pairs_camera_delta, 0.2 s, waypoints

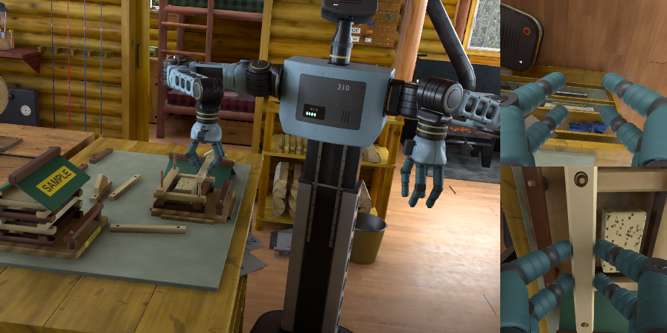R -129 0 1434, -7 94 34, -99 -10 7, 16, tips 18 -17 129, 19 16 129, -19 16 130, -19 -16 130. L 360 64 1080, -8 94 34, 2 34 -94, 32, tips 19 24 131, 19 -24 131, -19 -24 131, -19 24 131. Base. Camera 629, 8 -94 -34

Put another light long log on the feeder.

R: position x=-3 y=+31 z=+11 grip=-15 thumb thumb_x=+0 thumb_y=+12 thumb_z=-4 index index_x=+0 index_y=-19 index_z=-8 middle middle_x=+0 middle_y=-20 middle_z=-9 ring ring_x=+0 ring_y=+19 ring_z=-8 | L: position x=+0 y=+0 z=+0 rotation rx=-0.1 ry=+0.0 rz=+0.0 grip=-1 thumb thumb_x=+0 thumb_y=+0 thumb_z=+0 index index_x=+0 index_y=+0 index_z=-1 middle middle_x=+0 middle_y=+0 middle_z=+0 ring ring_x=+0 ring_y=-1 ring_z=-1 | base forward=+0 left=+0 turn_left=+0.0
